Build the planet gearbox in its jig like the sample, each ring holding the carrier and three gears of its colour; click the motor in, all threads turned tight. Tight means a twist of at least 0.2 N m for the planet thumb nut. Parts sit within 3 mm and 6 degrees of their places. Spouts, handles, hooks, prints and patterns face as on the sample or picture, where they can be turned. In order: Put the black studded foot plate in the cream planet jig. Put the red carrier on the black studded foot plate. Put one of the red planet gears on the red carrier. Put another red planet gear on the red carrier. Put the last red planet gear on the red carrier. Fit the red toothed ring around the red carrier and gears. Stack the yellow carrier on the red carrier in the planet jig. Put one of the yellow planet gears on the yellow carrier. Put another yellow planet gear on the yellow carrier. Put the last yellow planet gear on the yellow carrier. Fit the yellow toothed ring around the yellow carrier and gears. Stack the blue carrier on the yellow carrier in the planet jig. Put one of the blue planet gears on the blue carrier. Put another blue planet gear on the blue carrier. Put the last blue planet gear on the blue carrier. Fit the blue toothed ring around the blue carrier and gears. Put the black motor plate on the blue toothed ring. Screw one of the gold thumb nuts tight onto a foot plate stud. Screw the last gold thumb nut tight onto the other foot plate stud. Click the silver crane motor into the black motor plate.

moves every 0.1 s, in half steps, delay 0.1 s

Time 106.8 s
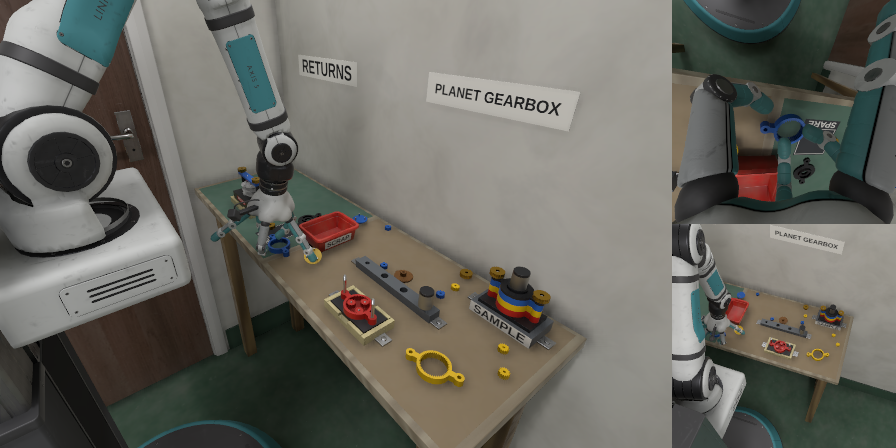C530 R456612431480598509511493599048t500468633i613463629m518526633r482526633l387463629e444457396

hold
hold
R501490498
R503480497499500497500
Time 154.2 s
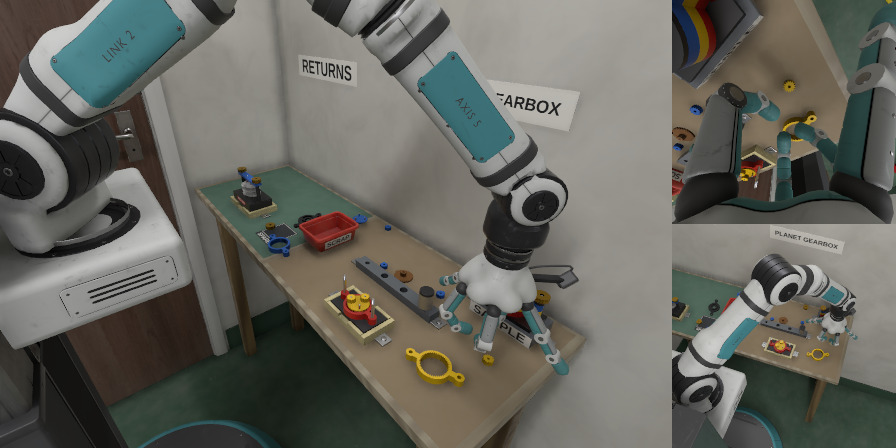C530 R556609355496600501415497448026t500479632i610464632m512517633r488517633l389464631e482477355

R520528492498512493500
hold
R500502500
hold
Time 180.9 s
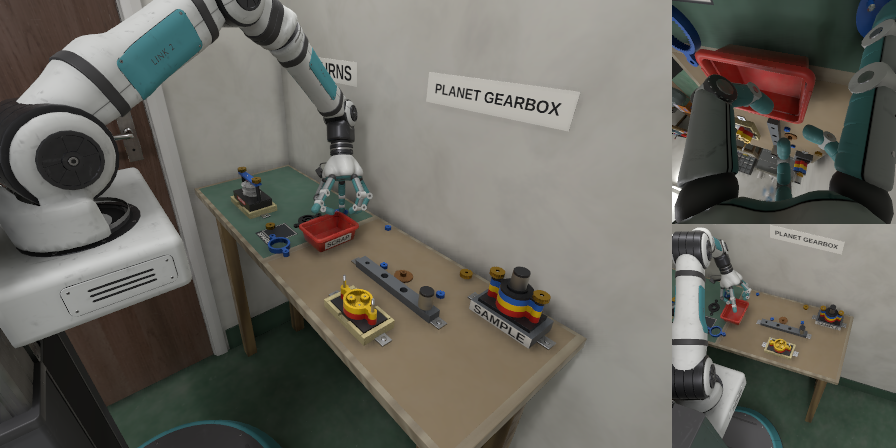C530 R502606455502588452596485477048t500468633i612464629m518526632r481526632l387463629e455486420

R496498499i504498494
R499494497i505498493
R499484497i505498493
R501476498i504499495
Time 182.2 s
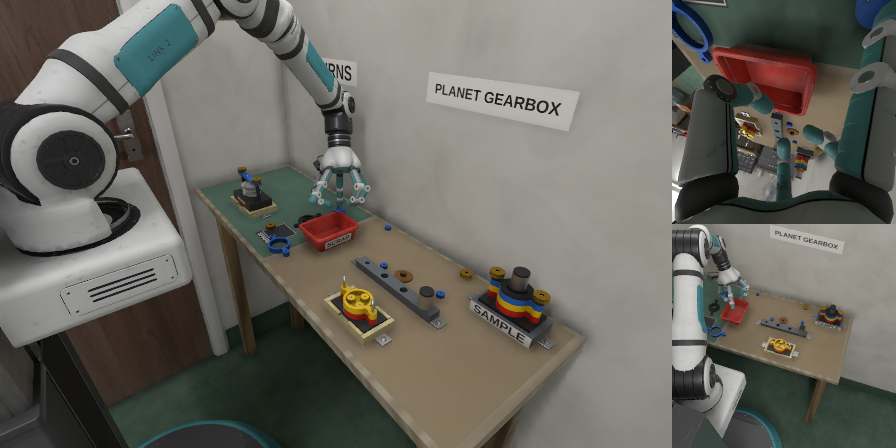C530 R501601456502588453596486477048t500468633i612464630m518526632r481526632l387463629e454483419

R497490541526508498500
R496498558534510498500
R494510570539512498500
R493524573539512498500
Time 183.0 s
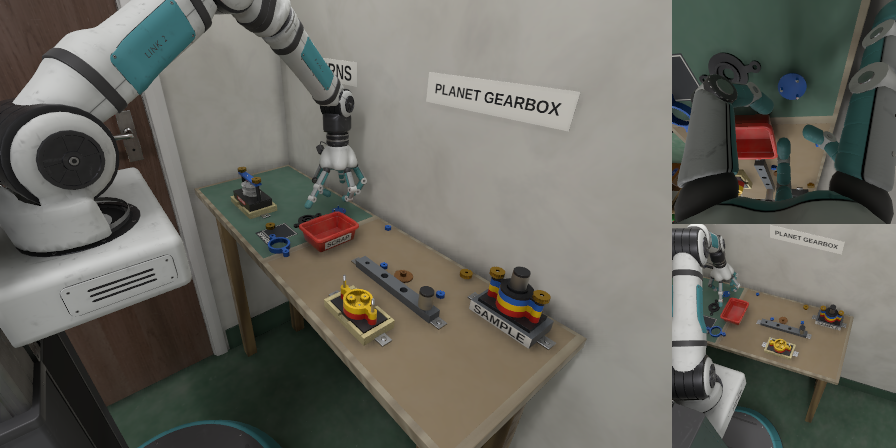C530 R499608481500600493591497459048t500468633i612464630m518526632r481526632l387463629e454482419

R500512506
hold
hold
hold
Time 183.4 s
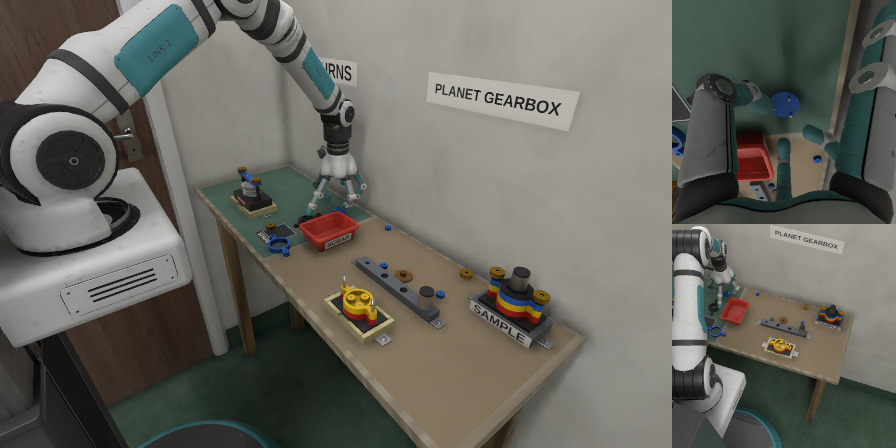C530 R499612483500600499591500458048t500468633i612464630m518526632r481526632l387463629e454484419

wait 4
R499500497
R498506499
R497514501
R499526502
R499532502502500501500
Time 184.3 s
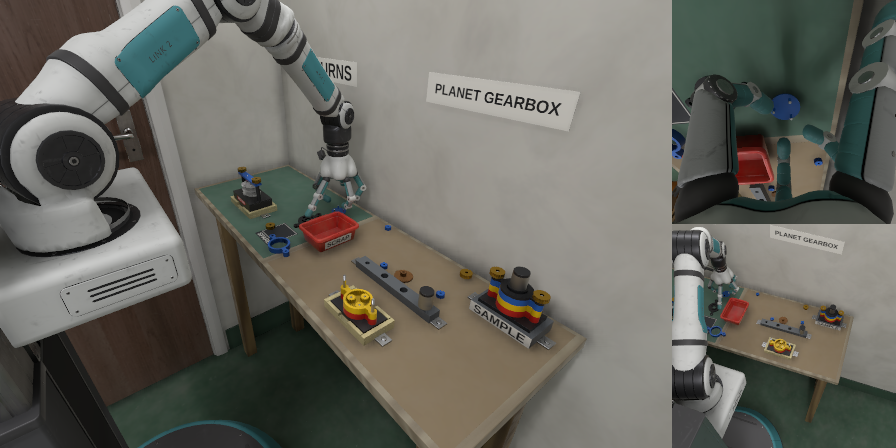C530 R499614484500600499591500458048t500468633i612464630m518526632r481526632l387463629e455485420

R499526502
R498516499t500501500i501499499m499498500r501499500
R499506497t500505500m497496500r503496500
R499504497t500508500m495493500r505493500
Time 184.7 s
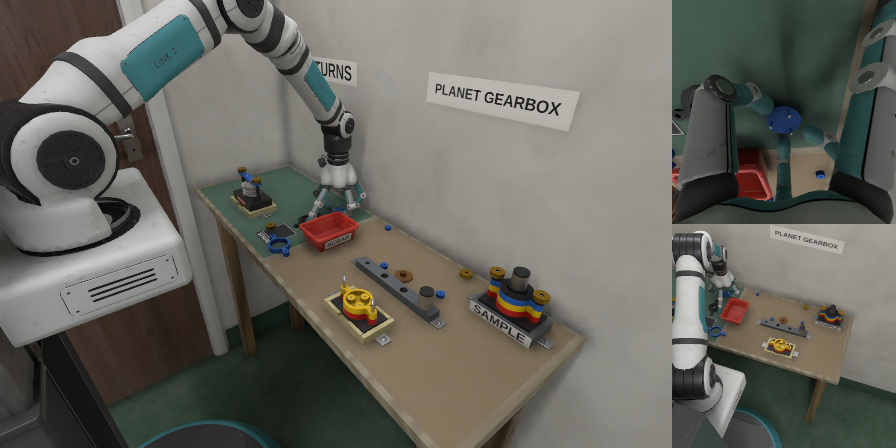C530 R499620485500600500591500458048t500468633i612464630m518526632r481526632l387463629e456489422

Rt500510500m494491500r507491500
Rm497496500r503496500
Rt500502499m500499499r501500499
Rt500504496i498501502m499498497r502498497l502501502
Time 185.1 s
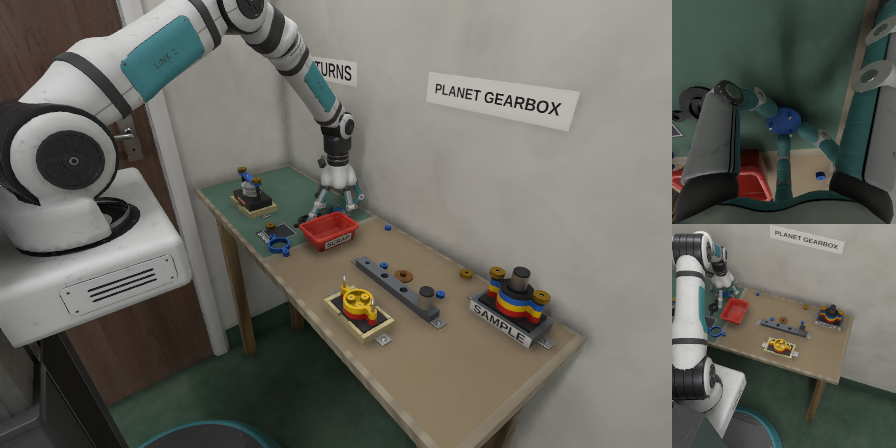C530 R499620485500600500591500458035t500474634i613463629m515521634r485521634l387463629e456489422

Ri495502505l505502504
Ri493502506l506502506
Rt500505497i493502506m498497498r502497498l506502505
R499490496i494502505l506502505
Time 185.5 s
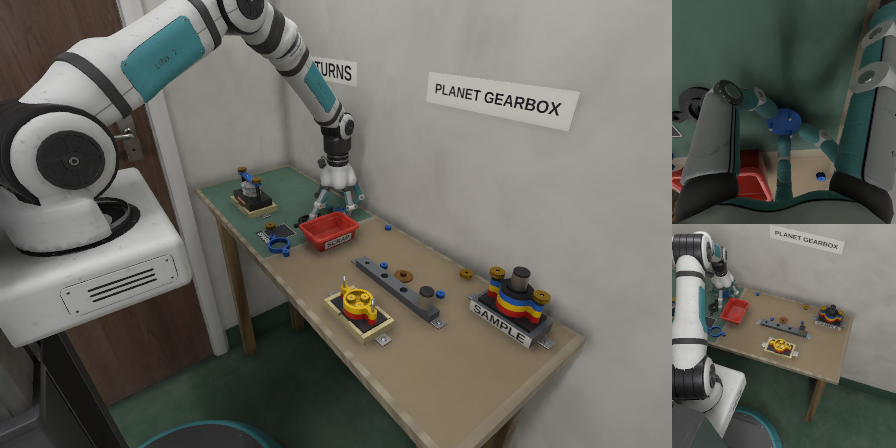C530 R499620485500600500591500458036t500475633i609465633m515521632r485522633l392465633e456489422

R499478496i494502505l506502505
R501454492l506502504
R502434482
R502422461
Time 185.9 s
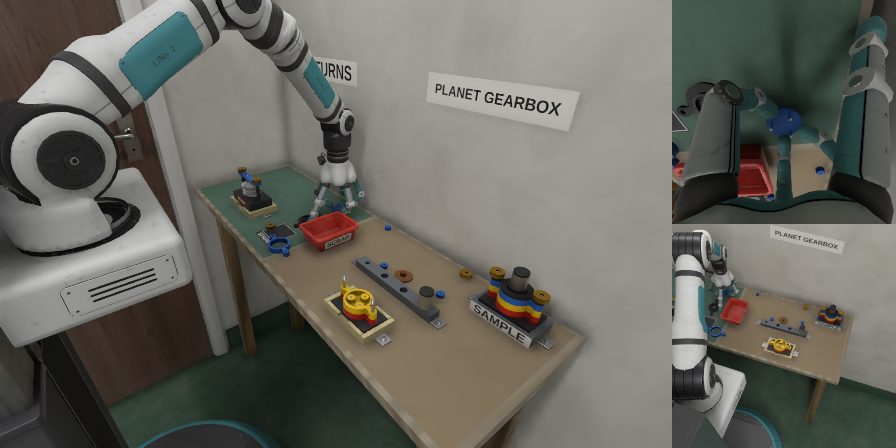C530 R499618484500600500591500458036t500475633i603466638m515521632r485522633l397466638e455486420

R503426438i499501501r502496498l505502503
R507444414l506502504
R509466396
R509484387
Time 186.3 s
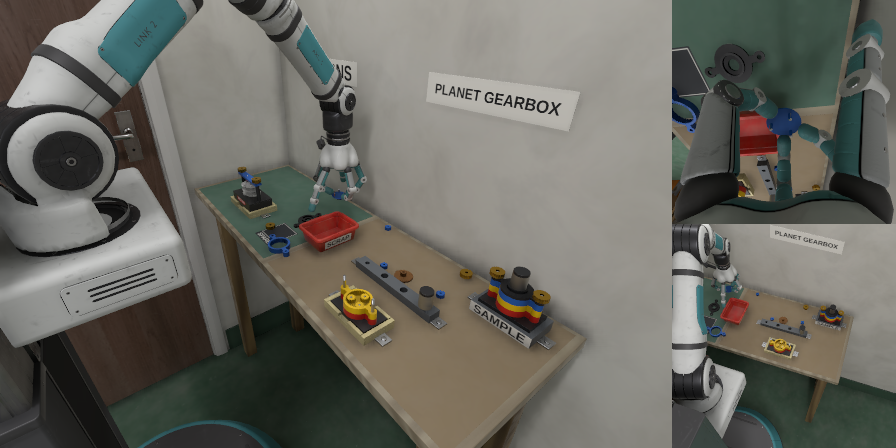C530 R499603475500600500591500458036t500475633i601467640m515521632r484522633l403468641e453472410

R509494383
R509498383
R509498383
R509498383
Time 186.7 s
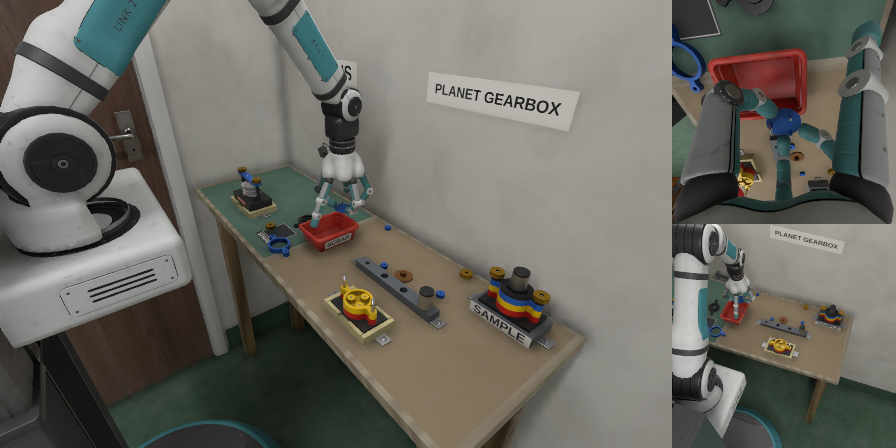C530 R501600451500600500591500458036t500475633i600468640m515521632r484521633l407470644e452463398

R509498383500498500500
R509498383500486500500
R509498383498472499500
R510498384498452499500
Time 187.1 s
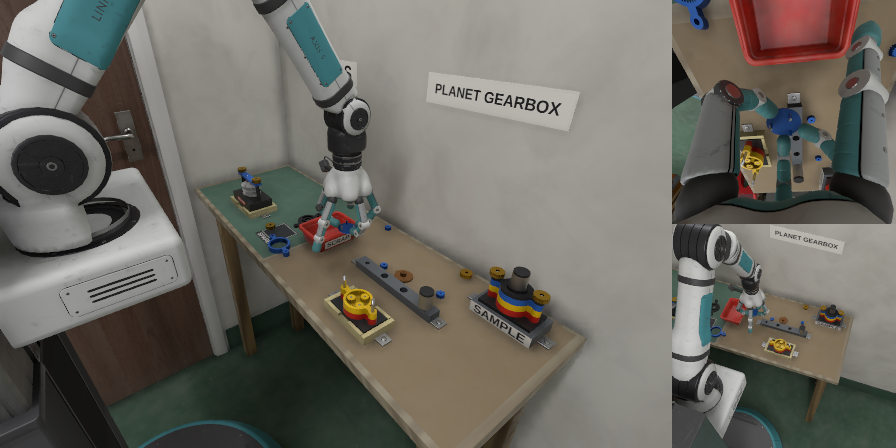C530 R504600423500600501592501462036t500475633i600468640m515521632r484521633l407470644e453457386

R510498385498434499500
R509498389500424500500
R507500395500422500500
R507508408498424499500
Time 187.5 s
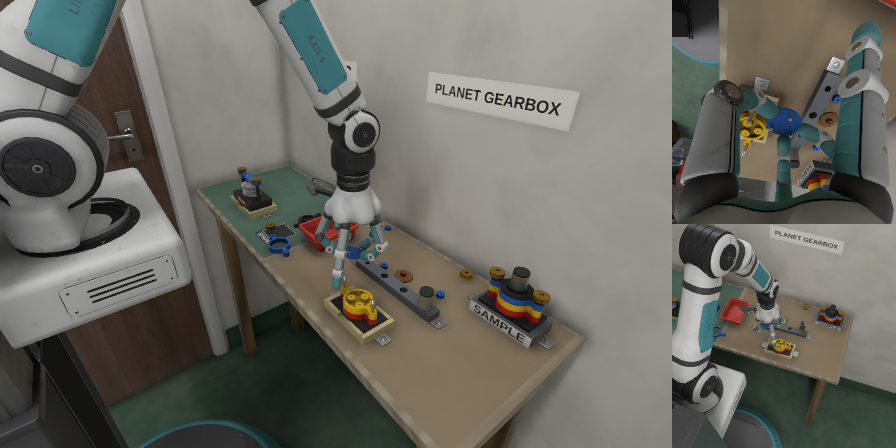C530 R505600401500600501600500497036t500475633i600468640m515521632r484521633l407470644e453453375

R504516422498430499500
R503522444498448499500t500504498i499500500m497498499r504496497l499500499
R502522467498468499500
R501514485498484499500
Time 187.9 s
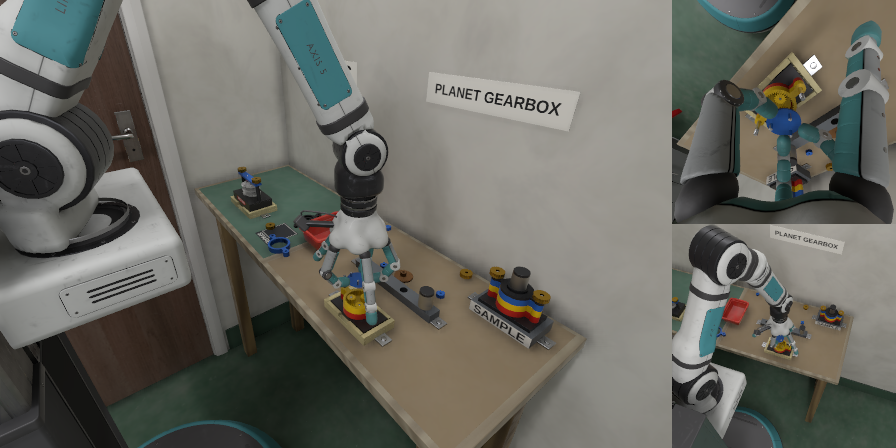C530 R507603382500600501586500551036t500475633i600468640m515521632r484521633l407470644e455454368

Ri496501502m497498498l502501501
Ri495502503
Ri494502503l503501501
hold
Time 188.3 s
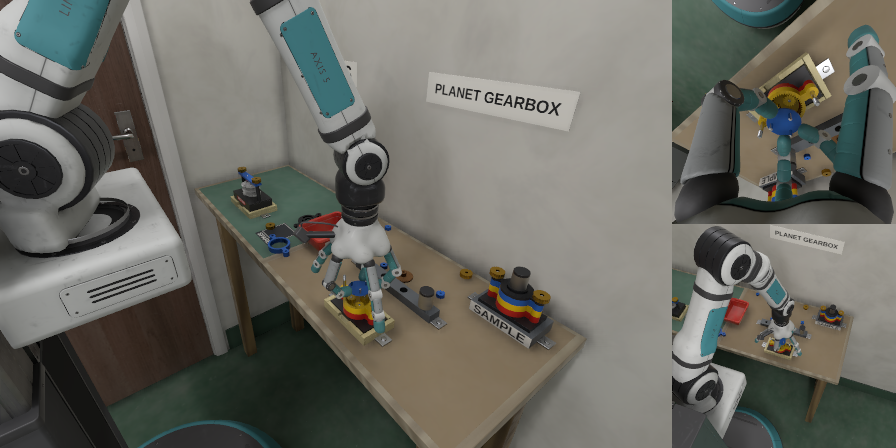C530 R507605380500600500582500557036t500475633i596469642m514522633r484522633l408470644e457455368

Ri496501502m498497498l502500501
Ri496501502
R498498499
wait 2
R498500499
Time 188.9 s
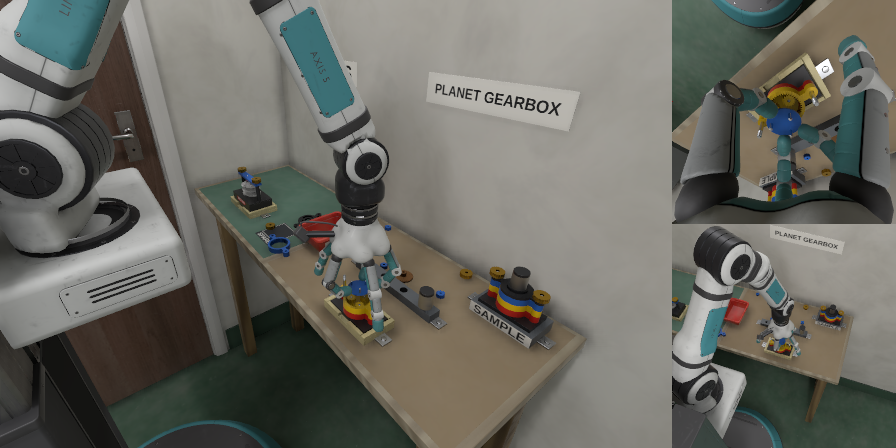C530 R507605380500600500582500557036t500475633i589471645m514522633r484522633l410471645e457454368

hold
hold
hold
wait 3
R499500497502496501500
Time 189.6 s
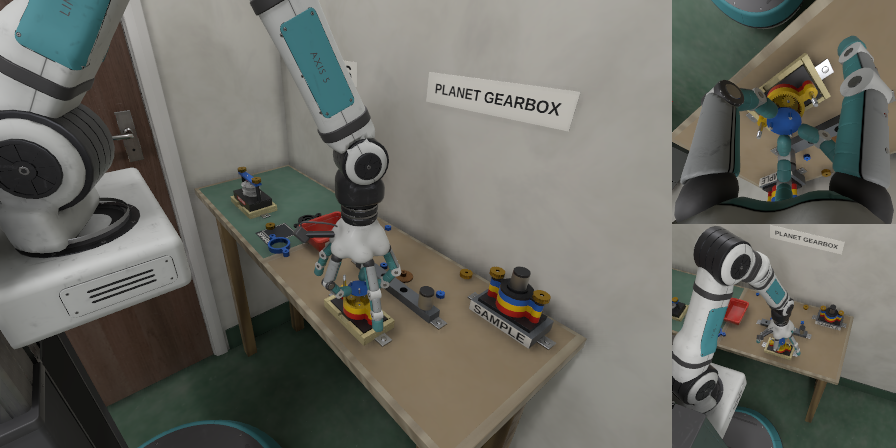C530 R507605380500600500582500557036t500475633i589471645m514522633r485521633l411471645e457455368

R496504499502490501500
R496508499500488500500
R496510499
R498510499
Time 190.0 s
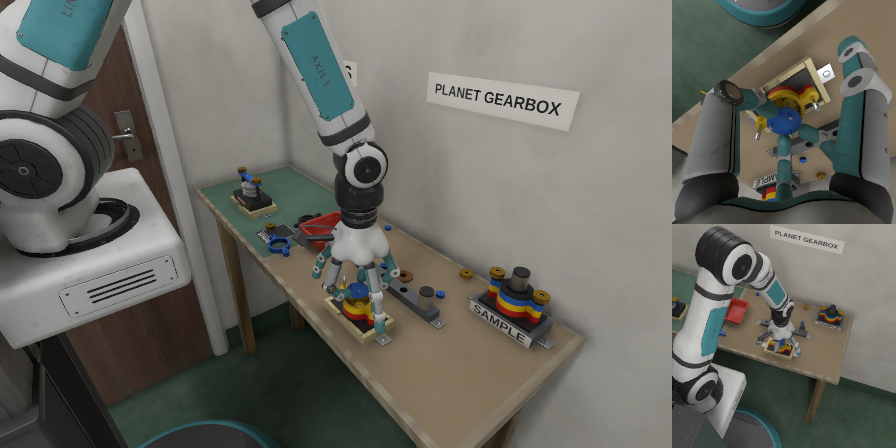C530 R507606380500600500579500561036t500475633i589471645m514522633r485521633l411471645e458455368

R501510498
R501510498
R499510497m499496498r503496497
R498510499
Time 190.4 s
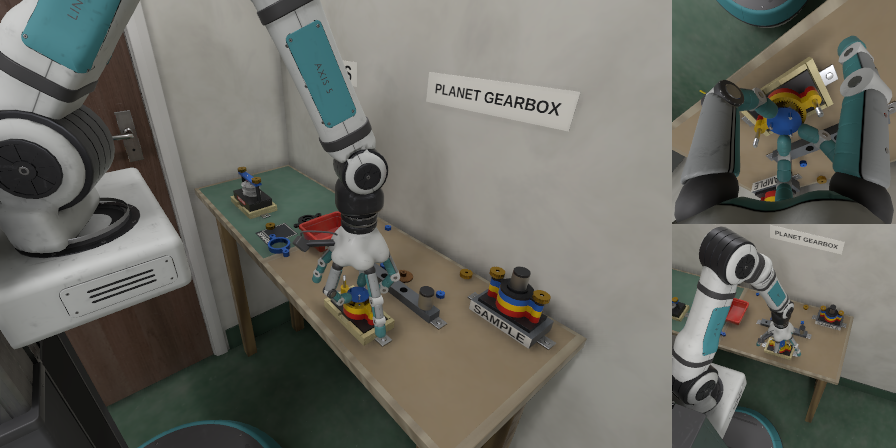C530 R507609380500600500579500562036t500475633i589471645m514522633r485521633l411471645e460456369

R498508499
R498506499
hold
R499500497
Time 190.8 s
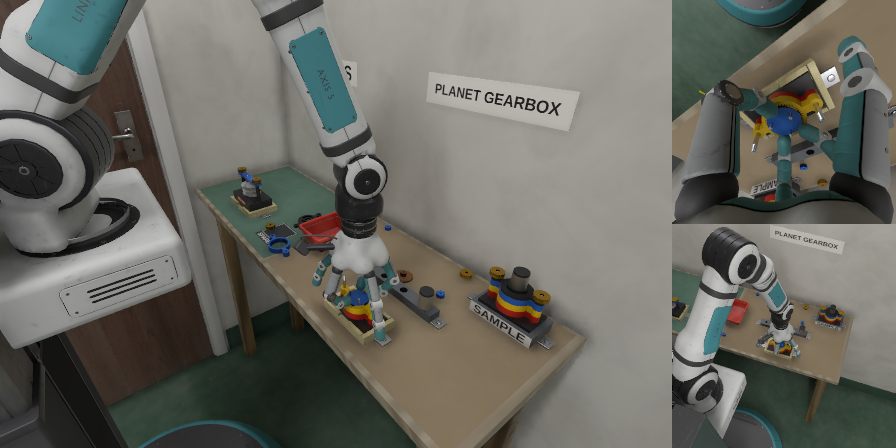C530 R507611381500600500579500562036t500475633i589471645m515521633r485521632l411471645e462458369

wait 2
Rt500502499m498498499r501498499
R498498499t500501500m500499500r500499500
R498496499t500499500m500501500r500501500
Rm501501500r499501500
Rt500498500m501502500r499502500
Rt500495500i511496494m503504500r497504500l489497494
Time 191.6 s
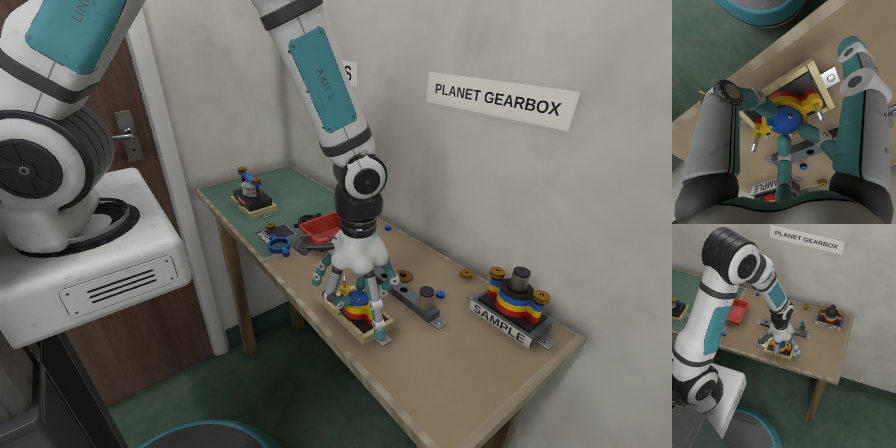C530 R507611380500600500579500562037t500474633i589471645m516522633r484522633l411471645e461458369

Rt500495500i513496492l484495490
Rt500496499i516495489l484495489
Ri513496491l487496490
R499492497i511496492l491497493
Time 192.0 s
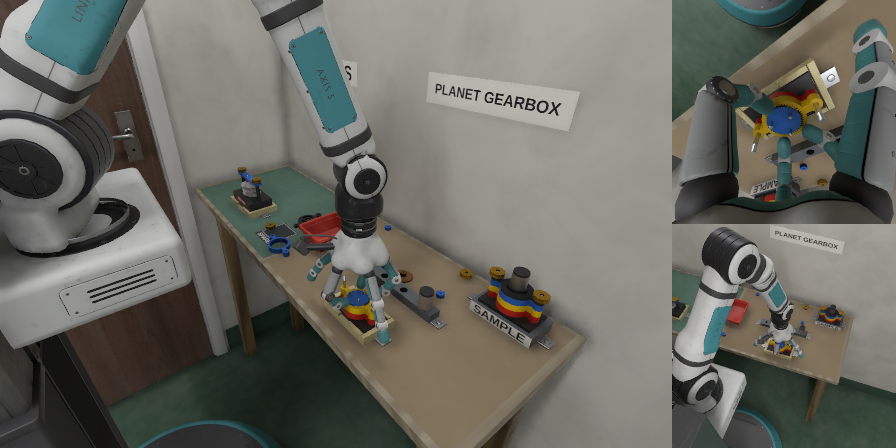C530 R507611380500600500579500562046t500469633i603467637m518525633r482525633l396466636e461458369

R498482499i507497494m499499500r500499500l493498494
R502474501500504500500t500503500m497496500r502496500
R508472502500510500500t500507500r504494500
R522480505500526500500t500510500m497495500r503496500
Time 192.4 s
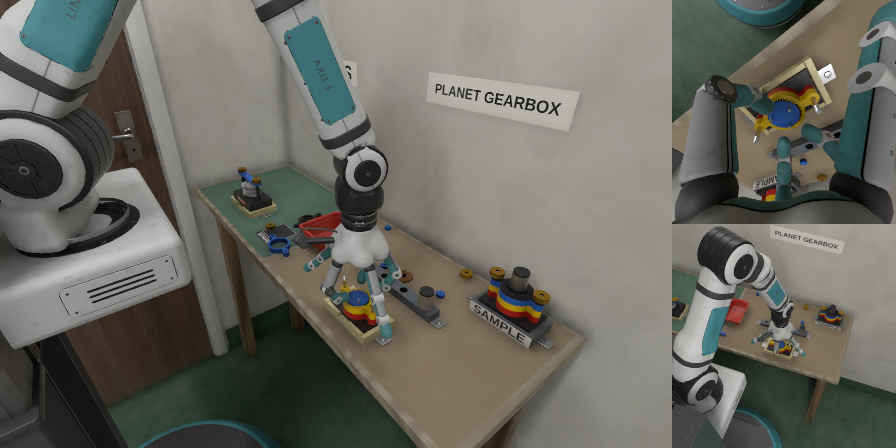C530 R507607381500600500580500560043t500470632i610464632m517523633r483524633l389464631e459456369

R541490511500544500500t500506500m497495500r503496500
R560498517500562500500t500504500m497496500r503496500
R577500523500574500500t500501499i502500498m498498499r502498499l498499498
R586500526500578500500t500499500i503500497r501500500
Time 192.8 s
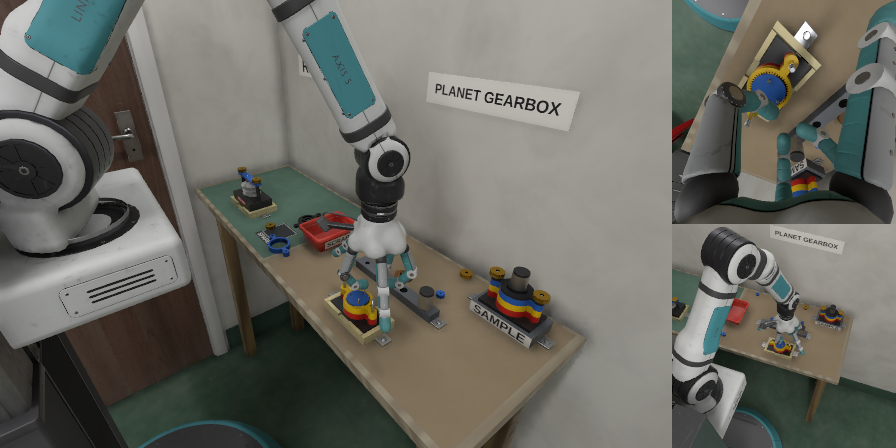C530 R517605384500600500596500528029t500478632i610464632m513518633r486518633l390464632e461457369

R590498527501578498500t500499500m499499499r501500500
R588502527501580498500t500502499i503499498m498498499r501498499l499500499
R586506528501580498500t500504498i499500501m498497498r502496498l503501502
R578522525501574498500t500500501m500500501r500499500l502501502
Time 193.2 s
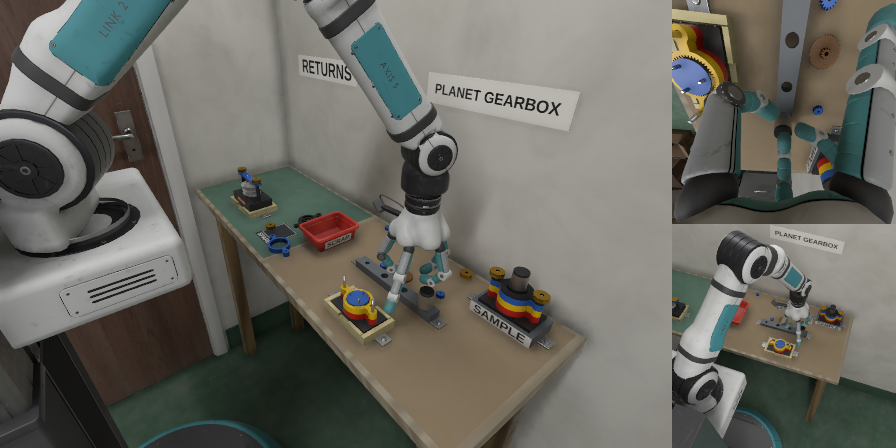C530 R534605389500600500597500477028t500478632i609465633m512517632r487518632l390464631e470465372

R565538519501566498500t500499501i503499497m500500501l496499496
R544540512500550500500t500499501m501501501l493498493
R525530508501532498500l494498494
R510516503501516498500i504499496l498499498
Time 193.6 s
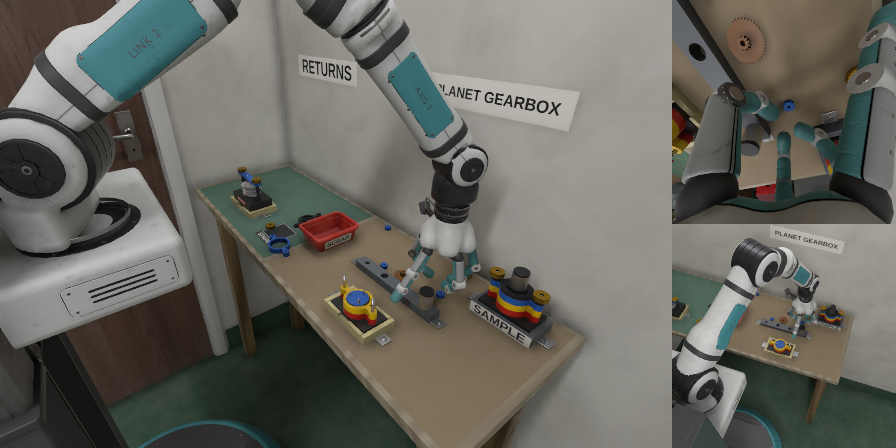C530 R549613394499600500574501432026t500479632i610464632m512517632r488517632l391465633e480477375

Rl498499498
hold
Rl496499496
hold
hold
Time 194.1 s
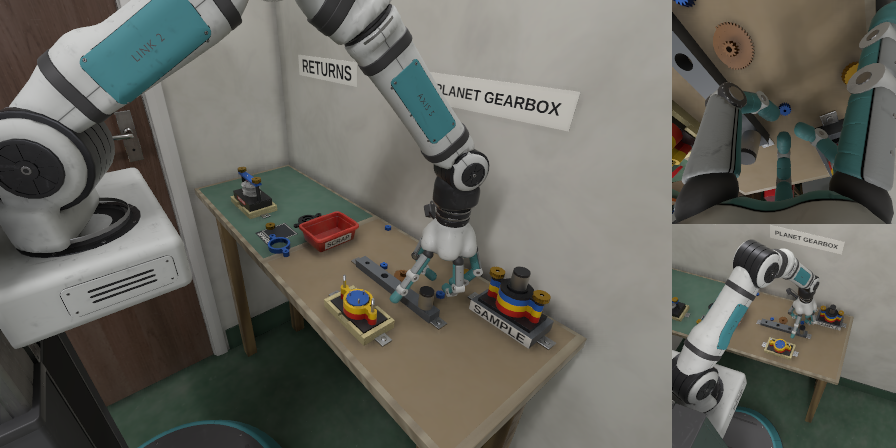C530 R550615394500600500571500429026t500479632i611464631m512517632r487517632l391465633e481479376

Rl498499498
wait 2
Rl496499496
R498500499
R499506497
R499516497l498499498
R501526498
R500532500
